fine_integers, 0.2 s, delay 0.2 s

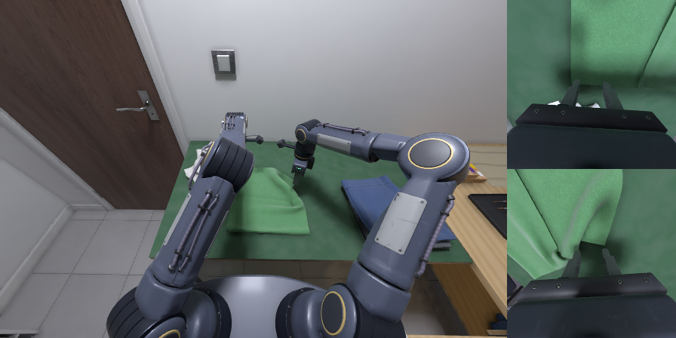R 525 -179 866, -5 1 -100, 93 -37 -5, 40. L 593 62 855, -5 0 -100, -100 4 5, 44. Base. Head 0 49. Camera 52 -1 1462, 66 0 -75, 0 -100 0
52549,-17884,86577,-25665,-17460,569,4048,59291,6181,85524,21486,-22425,-611,4363,0,0,0,-3,8514

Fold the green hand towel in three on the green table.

54423,-17367,83577,-27702,-14505,108,3648,61408,6007,83403,21384,-22897,-92,3963,1,7,-1,-7,8514
